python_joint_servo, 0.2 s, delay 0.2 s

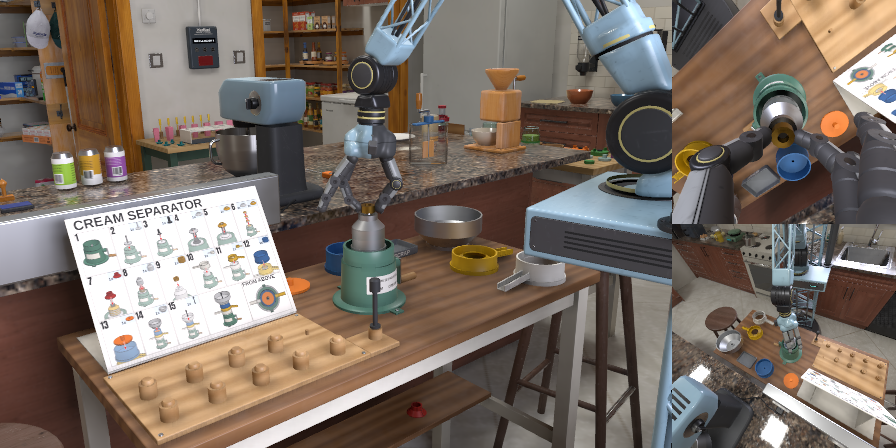R joints -8 25 1 120 4 33 -34, 609 99 221, 2 5 -100, 77 63 5, 25, tips 0 -27 175, 30 99 175, 0 22 177, -30 99 175. Torso joints 564. Base. Camera -263 1158 573, 65 -71 -28, -74 -67 -3
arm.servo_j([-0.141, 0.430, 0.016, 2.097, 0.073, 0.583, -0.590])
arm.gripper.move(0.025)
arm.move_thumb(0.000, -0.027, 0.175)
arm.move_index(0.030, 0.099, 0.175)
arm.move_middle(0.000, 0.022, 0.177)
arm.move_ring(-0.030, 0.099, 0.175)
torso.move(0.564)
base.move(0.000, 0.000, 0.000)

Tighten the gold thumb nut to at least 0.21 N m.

arm.servo_j([-0.340, 0.427, -0.198, 2.115, 0.180, 0.558, 0.082])
arm.gripper.move(0.010)
arm.move_thumb(0.000, -0.014, 0.171)
arm.move_middle(0.000, 0.003, 0.170)
